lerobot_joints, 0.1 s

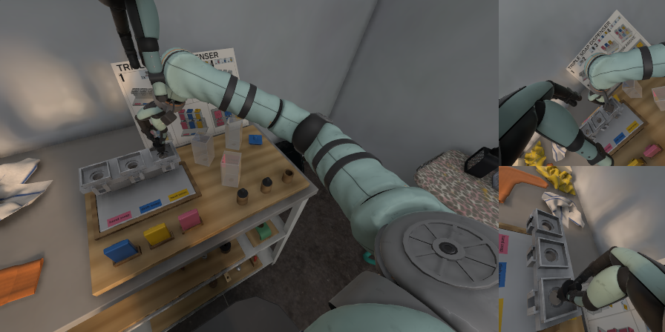R joints 73 40 -42 91 94 -89 38, 572 -61 1027, -1 2 -100, 71 71 1, 3, tips 13 28 104, 14 49 106, 6 38 53. L joints 152 36 -94 93 138 -95 114, 399 -71 1257, 0 0 -100, -100 0 0, 81, tips 13 10 103, 18 -89 104, 3 -90 105. Torso joints 244. Base. Head -31 41. Camera 130 -44 1368, 55 -39 -74, -51 -86 6
{"right_j1.pos": 73.1, "right_j2.pos": 40.4, "right_j3.pos": -41.9, "right_j4.pos": 90.6, "right_j5.pos": 94.5, "right_j6.pos": -88.9, "right_j7.pos": 38.2, "right_grip.pos": 4, "right_thumb_x.pos": 12.7, "right_thumb_y.pos": 27.5, "right_thumb_z.pos": 104.4, "right_index_x.pos": 13.8, "right_index_y.pos": 49.0, "right_index_z.pos": 105.5, "right_middle_x.pos": 5.6, "right_middle_y.pos": 37.5, "right_middle_z.pos": 53.2, "left_j1.pos": 152.0, "left_j2.pos": 36.4, "left_j3.pos": -93.7, "left_j4.pos": 93.5, "left_j5.pos": 137.6, "left_j6.pos": -94.8, "left_j7.pos": 114.3, "left_grip.pos": 100, "left_thumb_x.pos": 12.7, "left_thumb_y.pos": 10.3, "left_thumb_z.pos": 103.3, "left_index_x.pos": 17.8, "left_index_y.pos": -89.0, "left_index_z.pos": 104.3, "left_middle_x.pos": 3.4, "left_middle_y.pos": -89.5, "left_middle_z.pos": 105.2, "t1.pos": 243.9, "forward.pos": 0.0, "left.pos": 0.0, "turn_left.pos": 0.0, "pan.pos": -31.0, "tilt.pos": 41.5}

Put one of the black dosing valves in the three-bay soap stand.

{"right_j1.pos": 70.5, "right_j2.pos": 39.8, "right_j3.pos": -42.0, "right_j4.pos": 90.9, "right_j5.pos": 91.6, "right_j6.pos": -86.4, "right_j7.pos": 36.7, "right_grip.pos": 0, "right_thumb_x.pos": 13.5, "right_thumb_y.pos": 38.0, "right_thumb_z.pos": 101.3, "right_index_x.pos": 15.2, "right_index_y.pos": 39.0, "right_index_z.pos": 101.9, "right_middle_x.pos": 5.6, "right_middle_y.pos": 37.6, "right_middle_z.pos": 53.2, "left_j1.pos": 152.1, "left_j2.pos": 36.4, "left_j3.pos": -93.7, "left_j4.pos": 93.5, "left_j5.pos": 137.6, "left_j6.pos": -94.8, "left_j7.pos": 114.3, "left_grip.pos": 100, "left_thumb_x.pos": 12.7, "left_thumb_y.pos": 10.3, "left_thumb_z.pos": 103.3, "left_index_x.pos": 17.8, "left_index_y.pos": -89.0, "left_index_z.pos": 104.3, "left_middle_x.pos": 3.4, "left_middle_y.pos": -89.5, "left_middle_z.pos": 105.2, "t1.pos": 243.9, "forward.pos": 0.0, "left.pos": 0.0, "turn_left.pos": 0.0, "pan.pos": -31.0, "tilt.pos": 41.4}
